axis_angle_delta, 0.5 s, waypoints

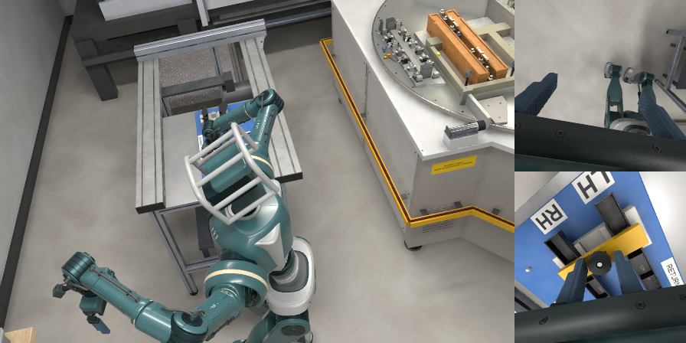R 246 -552 77, -2 0 -100, 99 -12 -1, 37. L 366 317 447, 0 0 -100, 0 -100 0, 110. Base. Camera -219 858 1560, 15 -67 -73, -99 -7 -14

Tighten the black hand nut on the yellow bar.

right position: 0.0 0.0 0.0; rotation: 0.02 0.01 1.00 68.2
left position: 0.0 0.0 0.0
base: 0.0 0.0 0.0
